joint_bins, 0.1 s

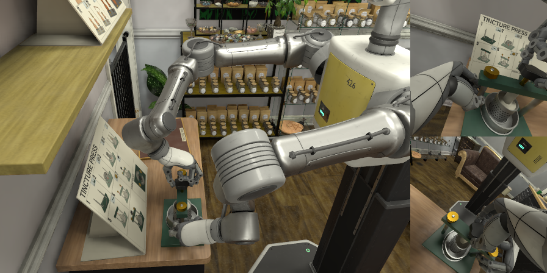R joints 84 26 -84 80 122 -94 -115, 561 -29 945, 1 -1 -100, -100 -5 0, 38, tips 14 24 134, 25 77 135, 6 79 135, -11 43 68. L joints 89 31 -133 115 164 64 22, 567 52 844, 20 -74 -64, -97 -26 0, 8, tips 16 -37 133, 26 -60 136, 7 -62 134, -11 -46 60. Torso joints 777. Base. Camera 610 692 1600, -14 -82 -56, -99 15 2

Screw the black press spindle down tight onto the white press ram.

125 139 129 138 130 152 162 57 128 128 128 128 128 128 128 128 128 128 128 128 128 128 128 128 128 128 128 0 128 126 127 128 130 127 128 129 128 128 128 128 129 128 128 128
